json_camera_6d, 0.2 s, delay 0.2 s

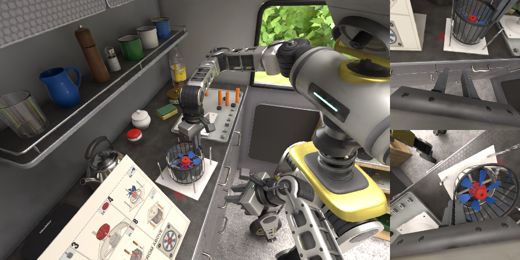R 5 52 743, 7 75 66, -64 54 -55, 3. L 114 196 614, -52 29 81, 59 -57 58, 30. Base. Camera 1491, -8 -75 -66
{"right": {"position": [0.005, 0.052, 0.743], "rotation": [0.768, 0.381, -0.516, -0.637, 0.544, -0.546], "gripper": 0.003}, "left": {"position": [0.114, 0.196, 0.614], "rotation": [-0.625, -0.771, -0.124, 0.586, -0.568, 0.577], "gripper": 0.030}, "base": [0.000, 0.000, 0.000]}

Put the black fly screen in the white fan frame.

{"right": {"position": [0.006, 0.056, 0.746], "rotation": [0.767, 0.381, -0.516, -0.637, 0.544, -0.546], "gripper": 0.005}, "left": {"position": [0.114, 0.196, 0.613], "rotation": [-0.625, -0.771, -0.124, 0.586, -0.568, 0.578], "gripper": 0.030}, "base": [0.000, 0.000, 0.000]}
